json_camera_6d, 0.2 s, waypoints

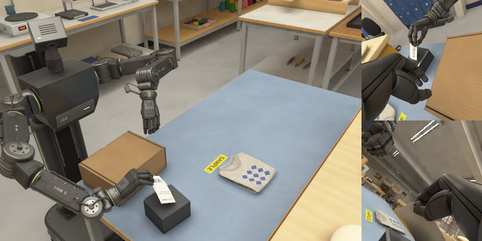R -107 191 1052, 75 10 66, 36 -89 -27, 0, tips 13 34 104, 18 43 106, 3 43 104, -10 41 102, -23 39 92. L -130 35 1205, -5 84 54, -18 -53 83, 14, tips 12 -26 104, 18 -52 106, 3 -53 105, -11 -52 102, -23 -55 91. Base. Camera 882, -4 -84 -55
{"right": {"position": [-0.107, 0.191, 1.052], "rotation": [-0.564, -0.437, 0.701, 0.355, -0.895, -0.271], "gripper": 0.000, "thumb": [0.013, 0.034, 0.104], "index": [0.018, 0.043, 0.106], "middle": [0.003, 0.043, 0.104], "ring": [-0.010, 0.041, 0.102], "little": [-0.023, 0.039, 0.092]}, "left": {"position": [-0.130, 0.035, 1.205], "rotation": [-0.982, 0.058, -0.179, -0.182, -0.534, 0.825], "gripper": 0.014, "thumb": [0.012, -0.026, 0.104], "index": [0.018, -0.052, 0.106], "middle": [0.003, -0.053, 0.105], "ring": [-0.011, -0.052, 0.102], "little": [-0.023, -0.055, 0.091]}, "base": [0.000, 0.000, 0.000]}

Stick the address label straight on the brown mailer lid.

{"right": {"position": [-0.108, 0.183, 1.048], "rotation": [-0.565, -0.436, 0.700, 0.355, -0.895, -0.271], "gripper": 0.000, "thumb": [0.014, 0.041, 0.101], "index": [0.017, 0.036, 0.103], "middle": [0.003, 0.042, 0.104], "ring": [-0.010, 0.041, 0.102], "little": [-0.023, 0.039, 0.092]}, "left": {"position": [-0.130, 0.035, 1.205], "rotation": [-0.982, 0.058, -0.179, -0.182, -0.535, 0.825], "gripper": 0.014, "thumb": [0.012, -0.026, 0.104], "index": [0.018, -0.052, 0.106], "middle": [0.003, -0.053, 0.106], "ring": [-0.011, -0.052, 0.102], "little": [-0.023, -0.055, 0.091]}, "base": [0.000, 0.000, 0.000]}
